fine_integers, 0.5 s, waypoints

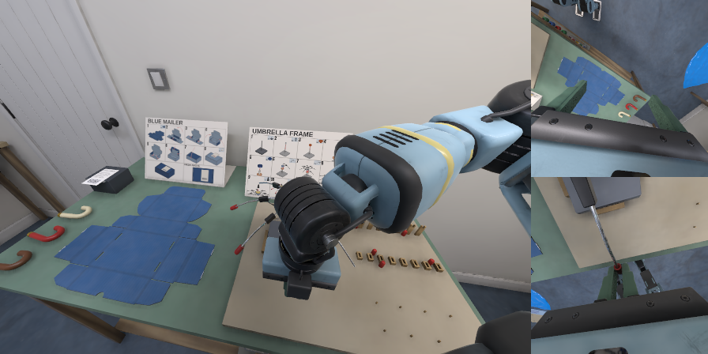R 320 -103 983, -1 0 -100, -37 -93 0, 11. L 371 466 1292, 0 0 -100, 0 100 0, 110. Base. Head -12 36. Camera 187 -19 1355, 79 -17 -59, -21 -98 0
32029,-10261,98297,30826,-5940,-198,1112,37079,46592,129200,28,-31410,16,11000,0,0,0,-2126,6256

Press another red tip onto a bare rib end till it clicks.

32680,-10295,98721,30806,-6053,-178,572,37115,46625,129215,28,-31408,17,11000,6,1,1,-2123,6255
